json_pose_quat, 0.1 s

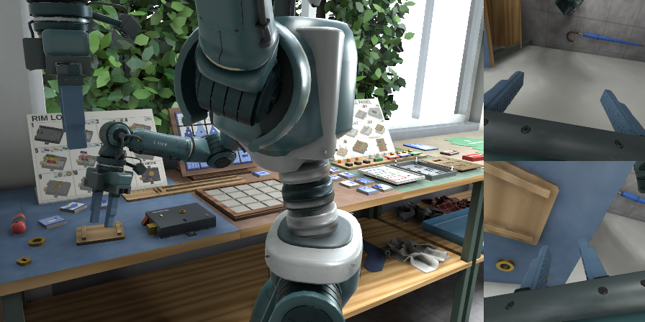R 456 -42 71, 7 27 -96, -96 28 0, 40. L 252 299 359, -1 -1 -100, -64 76 0, 110. Base. Camera -84 737 452, 24 -94 -25, -97 -25 2
{"right": {"position": [0.456, -0.042, 0.071], "rotation": [0.111, -0.595, 0.791, 0.085], "gripper": 0.040}, "left": {"position": [0.252, 0.299, 0.359], "rotation": [0.005, 0.343, -0.939, 0.001], "gripper": 0.110}, "base": [0.000, 0.000, 0.000]}

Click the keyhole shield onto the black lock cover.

{"right": {"position": [0.498, -0.003, 0.072], "rotation": [0.137, -0.590, 0.790, 0.098]}}
